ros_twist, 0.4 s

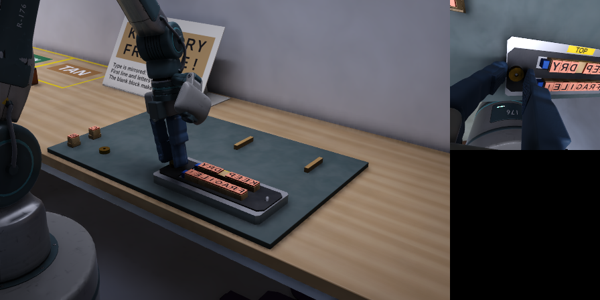R 434 2 52, -3 -21 -98, -10 -97 21, 31. Base. Camera -260 -699 523, 70 58 -41, 64 -77 1

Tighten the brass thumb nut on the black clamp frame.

twist: {linear: {x: 0.001, y: 0.003, z: -0.014}, angular: {x: 0.00, y: 0.00, z: 0.00}}
gripper: {position: 0.000}
cmd_vel: {linear: {x: 0.000, y: 0.000}, angular: {z: 0.000}}
